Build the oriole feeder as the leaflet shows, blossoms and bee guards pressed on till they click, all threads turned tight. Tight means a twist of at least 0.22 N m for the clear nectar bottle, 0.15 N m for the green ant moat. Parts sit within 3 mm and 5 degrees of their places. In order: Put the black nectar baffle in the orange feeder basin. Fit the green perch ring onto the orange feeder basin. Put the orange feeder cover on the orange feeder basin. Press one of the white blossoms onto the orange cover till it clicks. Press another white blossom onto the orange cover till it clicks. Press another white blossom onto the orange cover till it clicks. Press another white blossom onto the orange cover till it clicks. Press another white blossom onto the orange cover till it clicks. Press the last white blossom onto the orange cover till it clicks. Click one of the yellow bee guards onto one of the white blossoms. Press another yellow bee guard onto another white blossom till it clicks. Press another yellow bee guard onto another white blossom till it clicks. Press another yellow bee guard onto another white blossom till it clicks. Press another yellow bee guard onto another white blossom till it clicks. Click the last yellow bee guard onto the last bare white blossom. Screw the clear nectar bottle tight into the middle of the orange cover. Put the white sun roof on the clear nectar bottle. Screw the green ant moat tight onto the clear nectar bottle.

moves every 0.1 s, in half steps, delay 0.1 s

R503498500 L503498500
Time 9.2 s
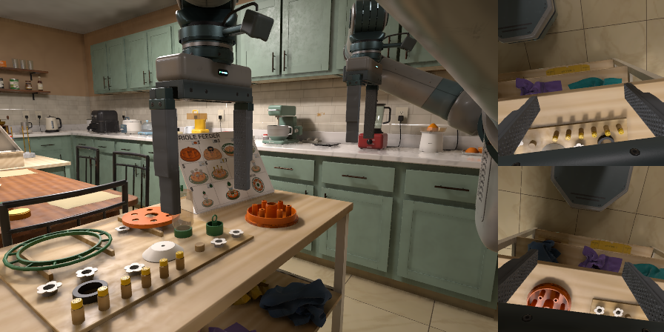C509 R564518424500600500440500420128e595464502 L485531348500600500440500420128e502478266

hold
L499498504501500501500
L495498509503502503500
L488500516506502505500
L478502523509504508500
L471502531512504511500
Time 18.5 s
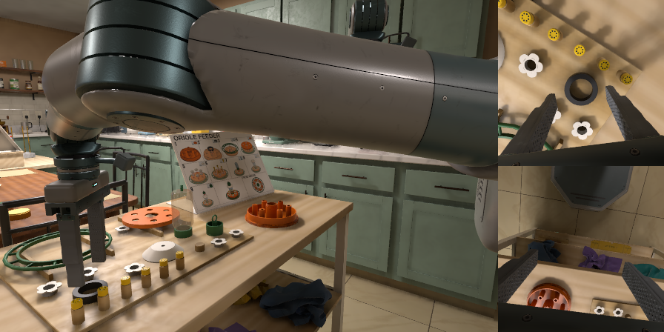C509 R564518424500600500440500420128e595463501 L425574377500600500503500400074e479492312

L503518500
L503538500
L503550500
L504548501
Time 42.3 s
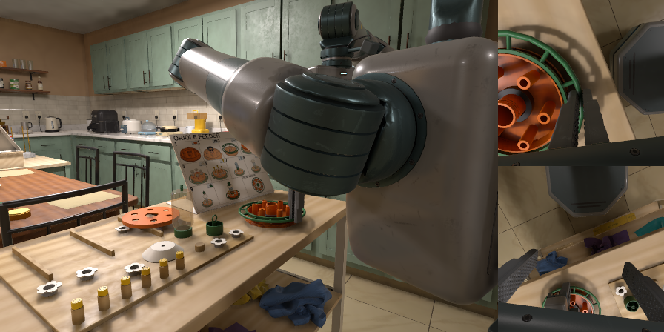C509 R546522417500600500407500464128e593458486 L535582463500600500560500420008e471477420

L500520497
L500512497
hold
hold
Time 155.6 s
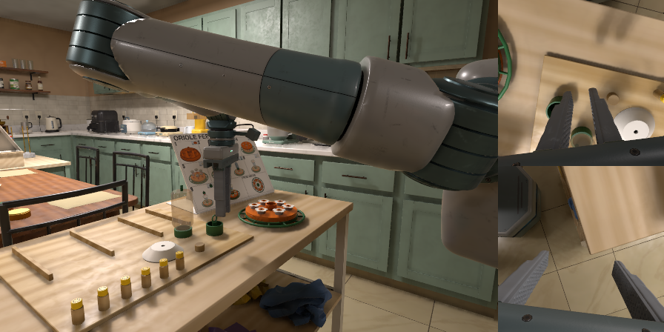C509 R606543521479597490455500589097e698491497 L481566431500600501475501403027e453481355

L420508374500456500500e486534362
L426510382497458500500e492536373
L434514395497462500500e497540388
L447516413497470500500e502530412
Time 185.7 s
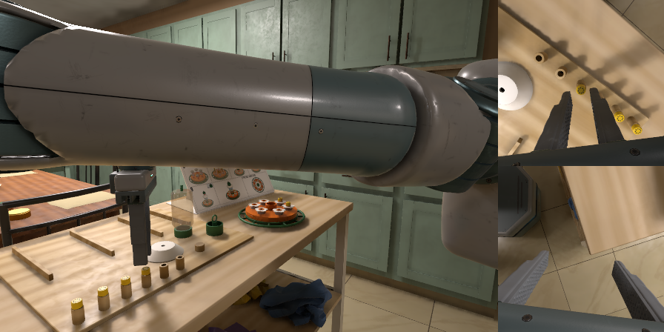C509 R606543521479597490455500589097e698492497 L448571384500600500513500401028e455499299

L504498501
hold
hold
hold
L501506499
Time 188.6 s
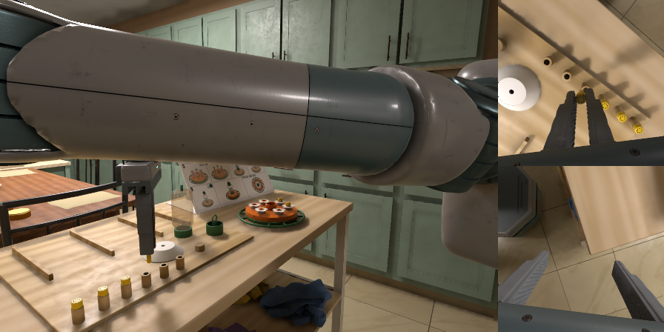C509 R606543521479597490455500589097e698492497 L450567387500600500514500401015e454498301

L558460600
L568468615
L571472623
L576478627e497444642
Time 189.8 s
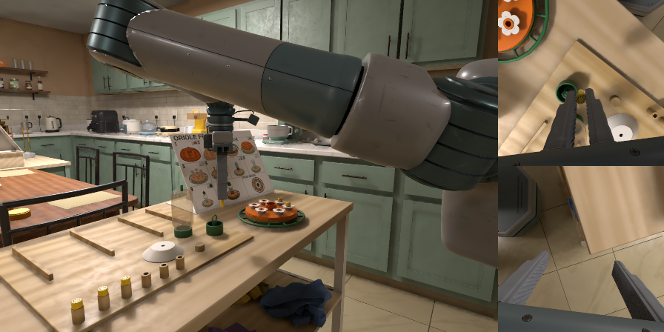C509 R606543521479597490455500589097e698491497 L483557445500600499514499401015e457475362

L576504627e559504636
L574508629e564510633
L576512627e571516632
L574516629e577522629
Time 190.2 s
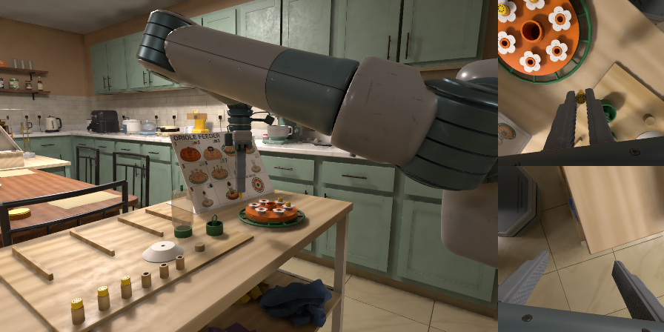C509 R606543521479597490455500589097e698491497 L495558466500600499514499401015e466475384

L574520626e583530626
L568522618e582536614
L562526607e582536600
L549526586
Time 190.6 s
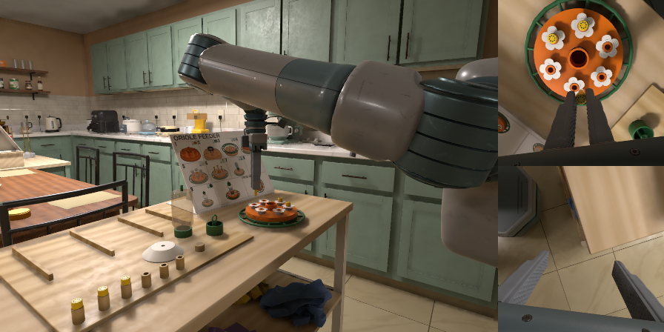C509 R606543521479597490455500589097e698491497 L507562486500600499514499401015e479478404

L538524565
L524520542
L512514522
L505508510
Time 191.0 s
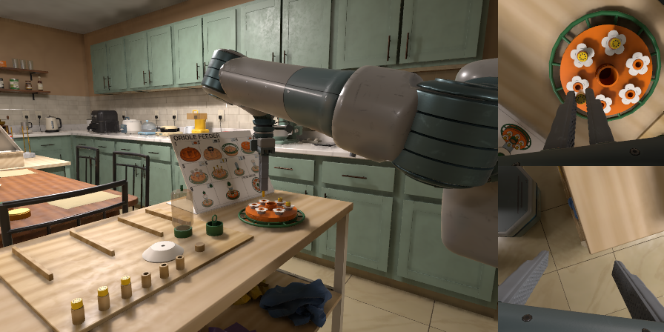C509 R606543521479597490455500589097e698491497 L513566497500600499514499401015e489483415

hold
hold
hold
hold
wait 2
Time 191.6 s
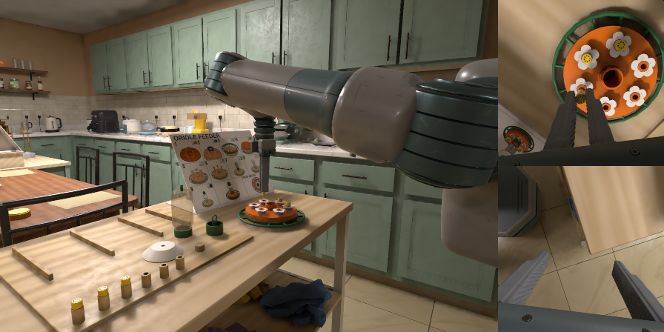C509 R606543521479597490455500589097e698491497 L513567498500600500513500401015e490484417

L497498494
hold
hold
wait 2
L501500496
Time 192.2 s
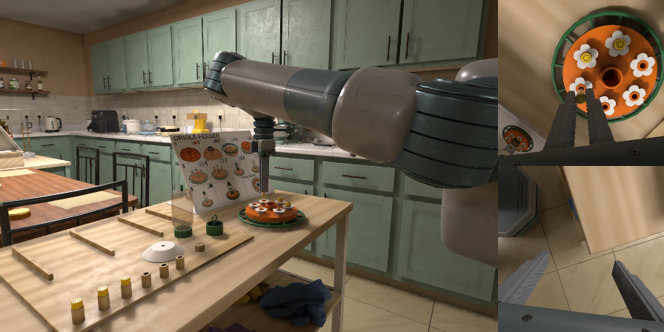C509 R606543521479597490455500589097e698491497 L513567497500600500513500401015e490484416

hold
L501504496
L501508496
L501510496
L500510497
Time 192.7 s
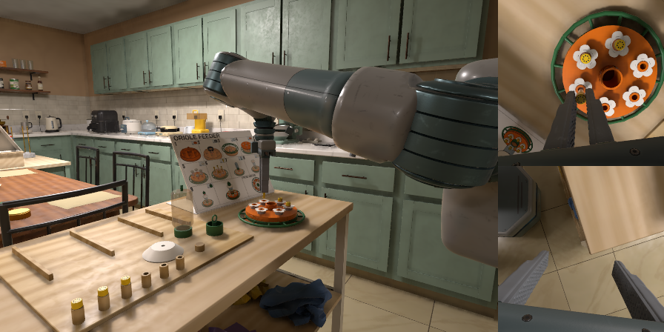C509 R606543521479597490455500589097e698491497 L513568497500600500513500401015e489484416

L500508497
hold
hold
hold
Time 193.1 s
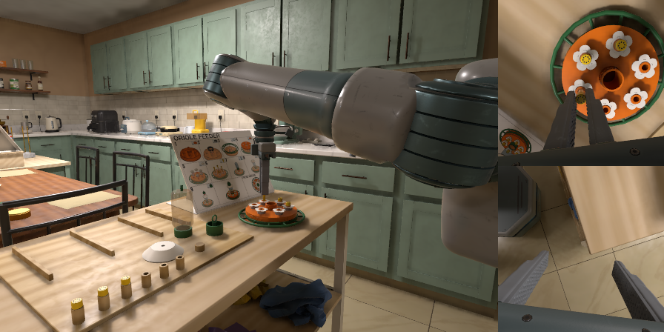C509 R606543521479597490455500589097e698491497 L513569497500600500513500401015e489485416

hold
L500506497
L500516497
L500524497
L498524496
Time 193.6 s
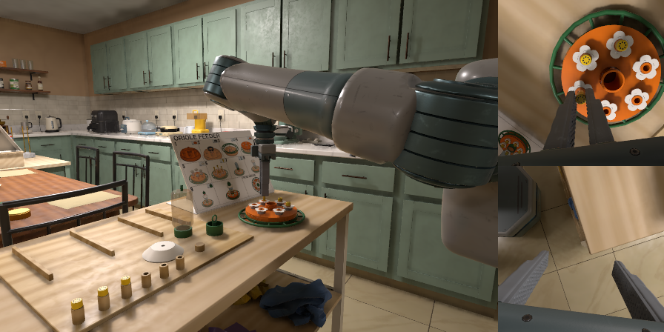C509 R606543521479597490455500589097e698491497 L513571497500600500513500401015e489486417

L500518497
L500512497500500500513
hold
hold
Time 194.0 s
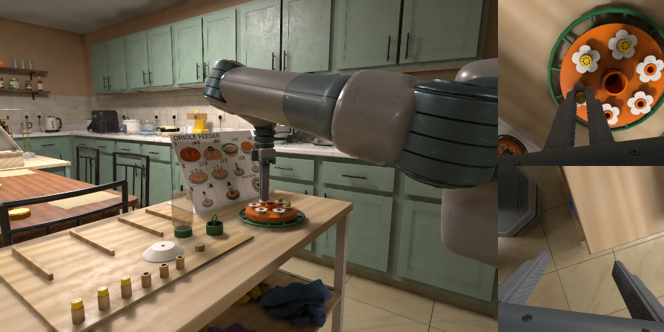C509 R606543521479597490455500589097e698491497 L513574497500600500513500401027e489488417

hold
L498494496
L498482496
L500468494
L502472480
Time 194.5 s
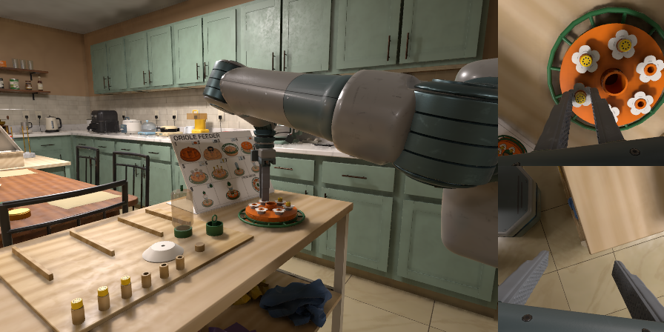C509 R606543521479597490455500589097e698491497 L513574497500600499513499401028e489488417

L504484469
L504502469
L502512480
L500520489
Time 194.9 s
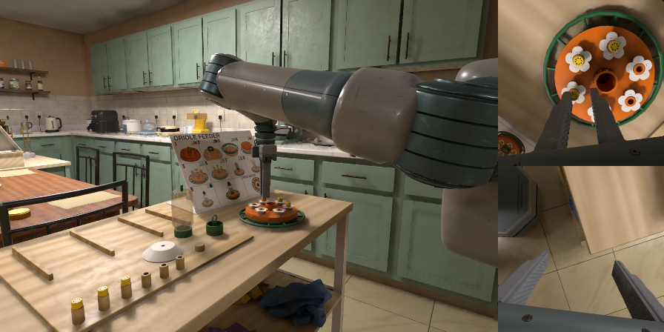C509 R606543521479597490455500589097e698491497 L514571494500600500513500401028e487485414

L500522494
L498520496
L498522496
L498524496
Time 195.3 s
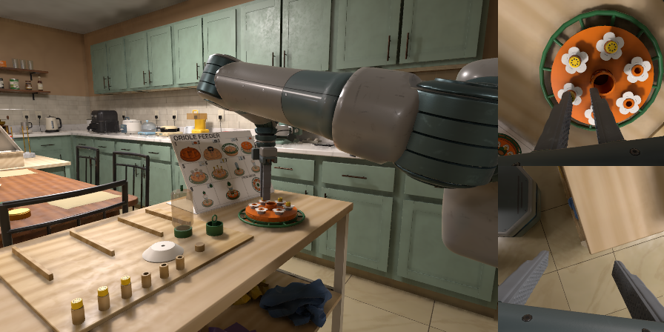C509 R606543521479597490455500589097e698491497 L514572493500600501514501401028e486486414

hold
L500504494
L500486494
L500484494
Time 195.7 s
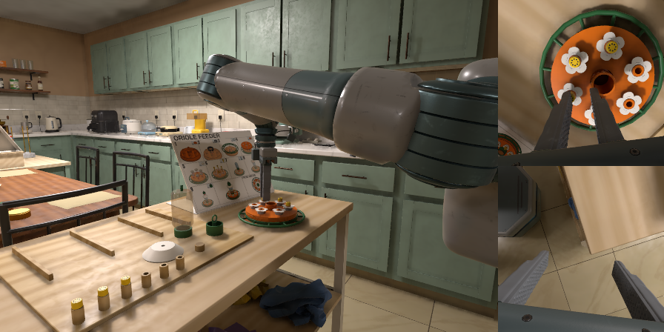C509 R606543521479597490455500589097e698491497 L514573493500600501514501401028e486486414

hold
L501486496
hold
hold
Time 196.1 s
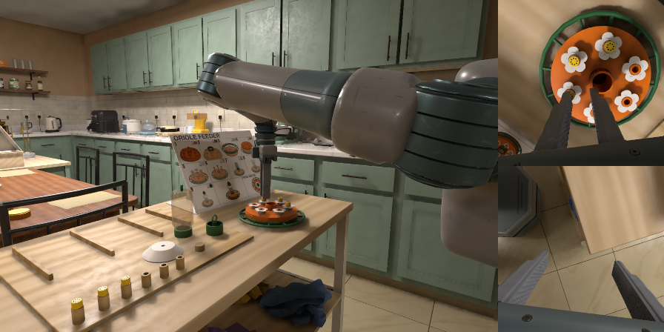C509 R606543521479597490455500589097e698491497 L514571493500600500513500401028e486485414

hold
hold
L500492497
L498486496
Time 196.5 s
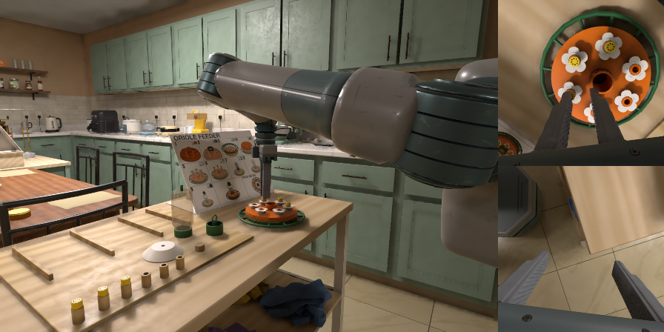C509 R606543521479597490455500589097e698491497 L514571493500600499513499401028e486485414

L497474492
L491468483
L482464467e481476474
L468466446e466472457
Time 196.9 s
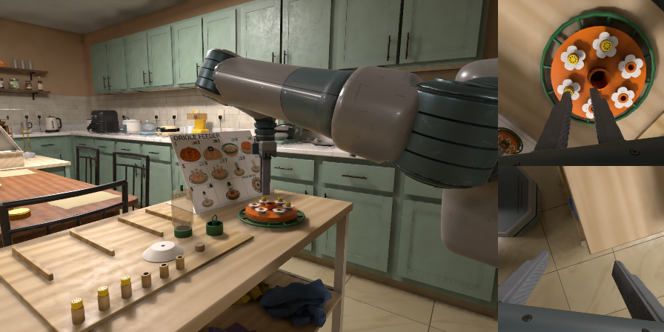C509 R606543521479597490455500589097e698491497 L513567492500600500513500401028e486483413

L453472421e445474433
L441484399e432478415
L431494384
L426500374
